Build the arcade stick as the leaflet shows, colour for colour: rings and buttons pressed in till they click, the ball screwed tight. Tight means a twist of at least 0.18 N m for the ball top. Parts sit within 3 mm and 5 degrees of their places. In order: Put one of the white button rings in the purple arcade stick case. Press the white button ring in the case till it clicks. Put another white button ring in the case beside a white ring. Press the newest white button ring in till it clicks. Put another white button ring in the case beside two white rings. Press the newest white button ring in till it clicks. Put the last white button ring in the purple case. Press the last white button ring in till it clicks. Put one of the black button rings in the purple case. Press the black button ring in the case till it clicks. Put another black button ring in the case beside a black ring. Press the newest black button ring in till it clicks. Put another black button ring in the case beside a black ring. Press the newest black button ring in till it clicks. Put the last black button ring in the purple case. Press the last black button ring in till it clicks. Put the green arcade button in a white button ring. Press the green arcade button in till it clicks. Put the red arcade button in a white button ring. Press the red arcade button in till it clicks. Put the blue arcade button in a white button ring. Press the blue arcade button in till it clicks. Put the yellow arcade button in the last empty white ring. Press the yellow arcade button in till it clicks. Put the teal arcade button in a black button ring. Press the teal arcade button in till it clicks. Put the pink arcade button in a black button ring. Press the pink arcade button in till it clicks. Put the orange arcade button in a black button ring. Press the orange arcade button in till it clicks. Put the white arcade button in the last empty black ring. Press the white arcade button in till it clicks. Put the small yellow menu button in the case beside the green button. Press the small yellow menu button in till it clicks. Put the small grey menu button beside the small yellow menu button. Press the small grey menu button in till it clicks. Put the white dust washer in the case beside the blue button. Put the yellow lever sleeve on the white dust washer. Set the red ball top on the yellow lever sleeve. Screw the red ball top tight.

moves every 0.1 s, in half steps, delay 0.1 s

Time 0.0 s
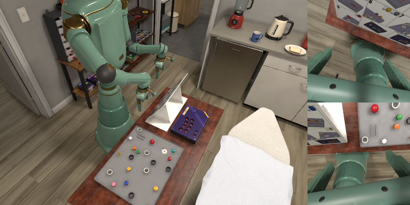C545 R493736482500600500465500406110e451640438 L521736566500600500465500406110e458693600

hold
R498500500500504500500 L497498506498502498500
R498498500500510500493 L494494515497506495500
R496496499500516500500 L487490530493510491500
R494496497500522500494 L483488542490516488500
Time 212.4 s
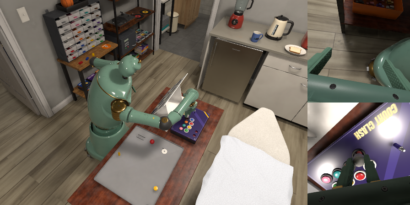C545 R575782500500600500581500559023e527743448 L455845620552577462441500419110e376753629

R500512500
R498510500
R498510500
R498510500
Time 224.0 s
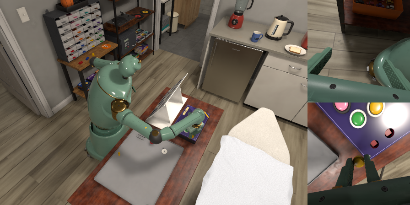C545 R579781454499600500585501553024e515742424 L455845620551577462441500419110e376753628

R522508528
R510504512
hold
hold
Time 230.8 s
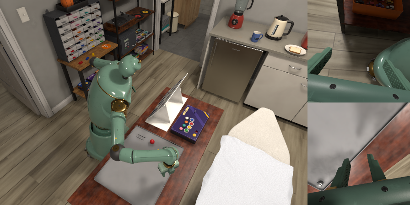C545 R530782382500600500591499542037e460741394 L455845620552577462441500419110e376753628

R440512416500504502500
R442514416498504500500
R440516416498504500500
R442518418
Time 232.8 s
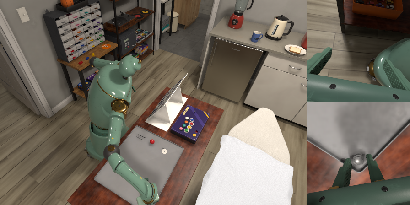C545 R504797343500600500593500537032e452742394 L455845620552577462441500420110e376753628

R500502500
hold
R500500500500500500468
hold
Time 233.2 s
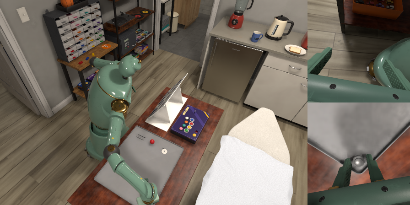C545 R504798343500600500593500537032e452742394 L455845620552577462441500419110e376753628

hold
hold
R500494502
R500488502
R498476500
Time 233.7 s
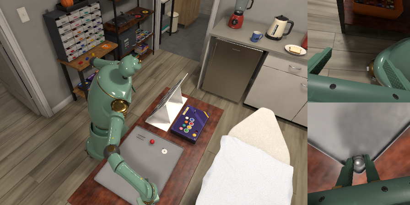C545 R504798344500600501593500537024e452742394 L455845620552577462441500419110e376753628

R498462500
R498458500
R500460500
R500472500
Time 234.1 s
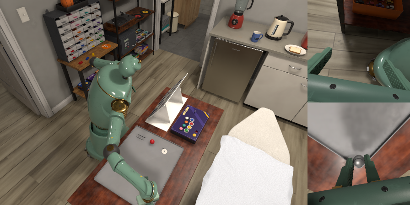C545 R504791343500600500593500537024e452741394 L455845620552577462441500419110e376753628

hold
hold
hold
R508492511500504500500
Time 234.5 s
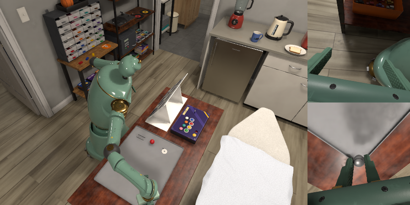C545 R504788343500600501593500537024e453740394 L455845620552577462441500419110e376753628

R518486527500506500500
R529482545500510500500
R539480559500514498500
R551478573500520498500
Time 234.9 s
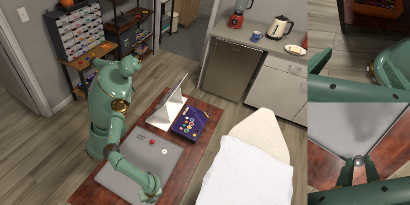C545 R508785349499600500595500532024e452740394 L455845620552577462441500419110e376753628

R558480584500524500500
R561482591502526500500
R561486591502528498500
R561488589502530498500
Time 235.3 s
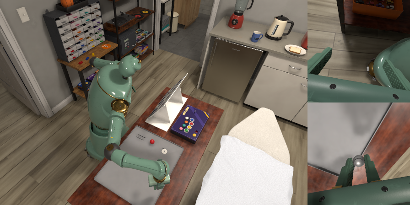C545 R520781366500600500599500516024e454740394 L455845620551577462441500419110e376753628

R561490591500532500500
R561492591500534500500
R561494591502534498500
R561494589502534498500
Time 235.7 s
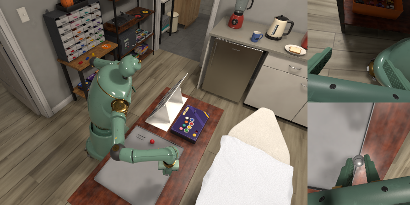C545 R533779385500600499600500492024e463741394 L455845620551577462441500419110e376753628

R561496589500534500500e563500512
R561498591500534500500
R561496591500534498500
R559500588500536498500
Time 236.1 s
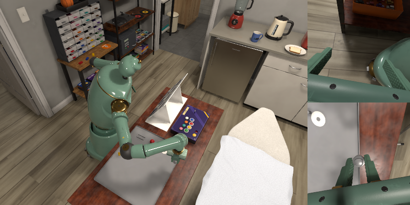C545 R546778405500600500594500467024e477742397 L455845620551577462441500419110e376753628

R559500588500536498500
R561500589502534498500
R561502591502532498500
R559504588500532500500e571496550
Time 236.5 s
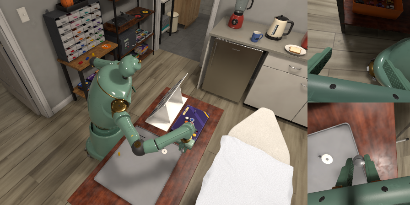C545 R559778424500600500582500443024e492743404 L455845620551577462441500419110e376753629

R559504588500532500500e567490553
R559504588500530498500e568492559
R561508589500528498500e565500565
R561508589500526498500e563498573
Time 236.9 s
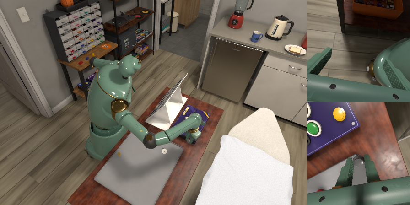C545 R572779444499600500567501425024e508742416 L455845620551577462441500419110e376753629

R557510588500526498500e557494576
R552510579500522498500
R545510564501516496500
R533510546500510498500
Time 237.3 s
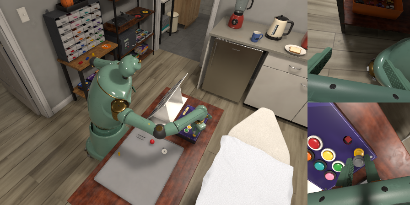C545 R585781462499600500551501414024e520741433 L455845620551577462441500419110e376753629

R522508530500506498500
R510502516
hold
hold
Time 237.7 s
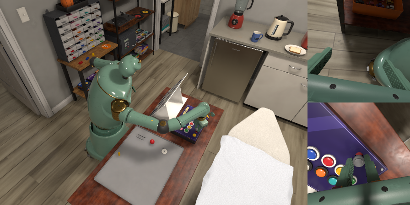C545 R590783470500600500546500411024e525742441 L455845620551577462441500419110e376753629

hold
R498508498
R498516498
R498516498
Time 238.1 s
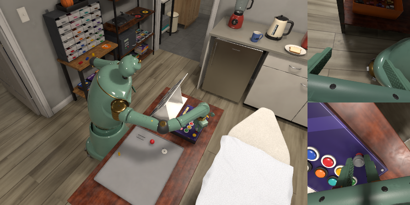C545 R590784470500600500547500412024e524742441 L455845620552577462441500419110e376753629

R498512500
R498508500
R500508500
R500508500
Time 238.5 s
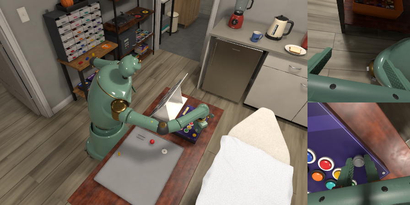C545 R590787470500600500547500412024e524744440 L455845620552577462441500419110e376753629

R500506500
R500502500
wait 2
R500500502500500500515
R500500502500500500507
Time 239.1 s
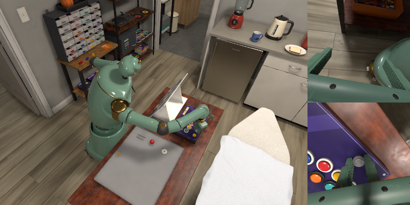C545 R590788469500600500547500412024e524745440 L455845620552577462441500419110e376753629

hold
hold
R498490498
R498478498
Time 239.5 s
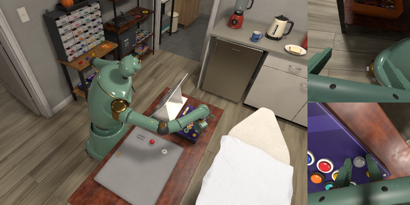C545 R590788470500600500547500412031e524745440 L455845620552577462441500419110e376753629

R498476500
hold
R498496500
R498498500500500500469
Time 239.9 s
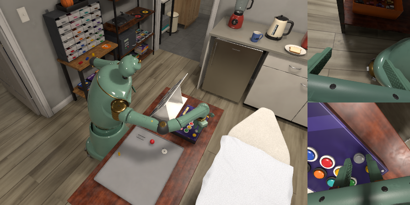C545 R590785470500600500547500412031e524743440 L455845620552577462441500419110e376753629

hold
hold
hold
hold
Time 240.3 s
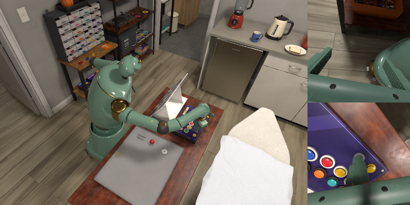C545 R590785470500600500547500412000e524743440 L455845620552577462441500419110e376753629

R500506500
R500512500
R498514500
R498512500
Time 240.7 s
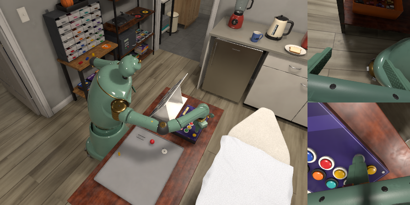C545 R590786470500600500547500412000e524744440 L455845620551577462441500419110e376753629

hold
hold
R496496497
R491484494500498502500
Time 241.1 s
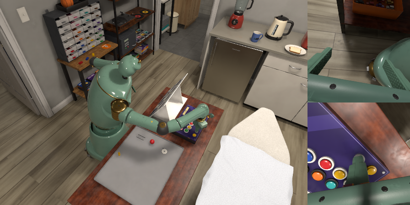C545 R590787470501600500547500412000e524744440 L455845620552577462441500419110e376753629

R470472483500492500500
R446468469500484500520
R428476456500476500500
R418484453500470500540
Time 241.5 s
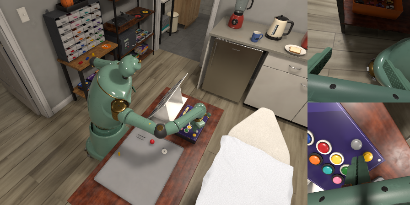C545 R582782465501600500554500416017e520742433 L455845620552577462441500420110e376753629

R417492450500466502529
R416496452500464502508
R418502455502464502500
R420506453502464502500
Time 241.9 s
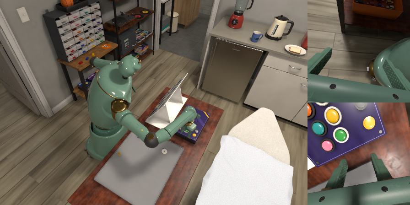C545 R564780455501600500573499432050e507742416 L455845620552577462441500419110e376753629

R422510453500464502500
R422512455500466502500
R418518453500466502500
R417524450500466502500
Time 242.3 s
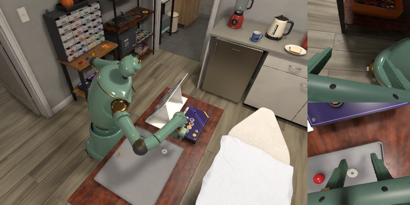C545 R547783445501600500588499453050e492743404 L455845620552577462441500419110e376753629

R426528456500470502500
R437528464500478502500
R455522475500486502500
R472516483500492502500
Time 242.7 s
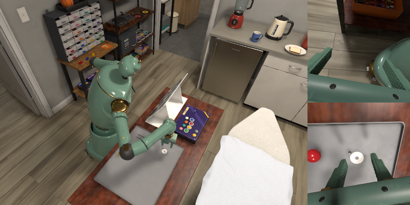C545 R533789436501600500596499471050e474743397 L455845620552577462441500419110e376753629

R487510494
R494504499500498500500
hold
hold
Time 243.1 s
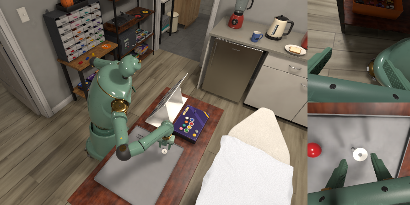C545 R530791435500600500597500474050e469743395 L455845620552577462441500419110e376753629

R501506496
R501514494
R501522494
R501528496
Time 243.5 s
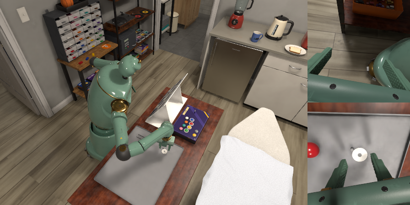C545 R530793434500600500597500474050e469743395 L455845620552577462441500419110e376753629

R500530498
R498528498
R498522500
R498514500
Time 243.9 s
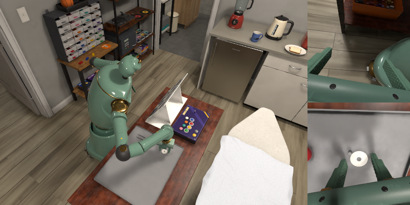C545 R530799433500600500597500474050e469744395 L455845620552577462441500419110e376753629

R500506500
hold
R500500500500500500460
R500500500500500500460
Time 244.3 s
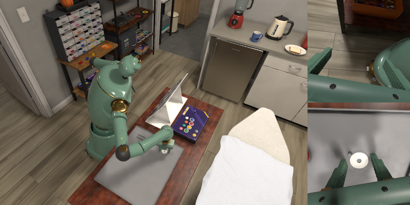C545 R530801433500600500597500474050e468744395 L455845620552577462441500419110e376753629

R500500500500500500460
R498500500500500500490
R498500500500500500490
R498494500500500500490
R500484500
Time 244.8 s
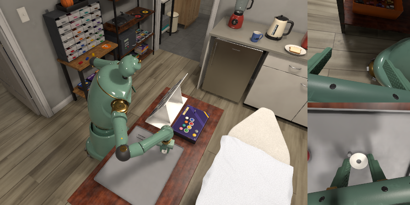C545 R530801433500600500597500474037e469744395 L455845620552577462441500419110e376753629

R500468500
R500458500
R500458500
R500466500
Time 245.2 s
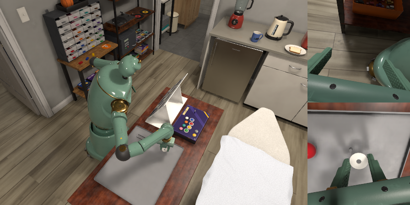C545 R530794433500600500597500474037e468744395 L455845620552577462441500419110e376753629

R500480500
hold
hold
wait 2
R513498496500502500500
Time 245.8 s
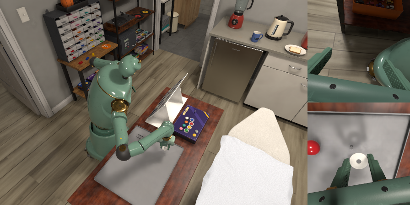C545 R531790433500600500597500474037e469743395 L455845620552577462441500419110e376753629

R528498490500506500500
R543510486500510500500
R549524483500512500500
R538528488500508498500
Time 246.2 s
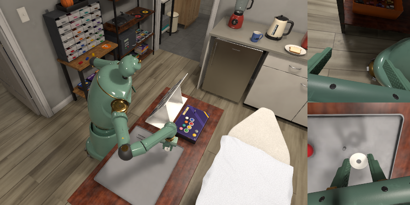C545 R536791432500600500595500470037e473744396 L455845620552577462441500419110e376753629

R521522493498506498500
R507510497
R502502498
hold
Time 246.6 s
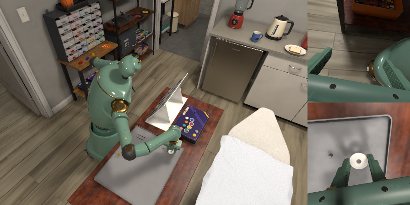C545 R542796430500600500594500465037e477746398 L455845620552577462441500419110e376753629

hold
hold
R500494500 L500496500
R500486500e498488502 L500488500e494494499
R498476500e496480501 L500478500e492488499
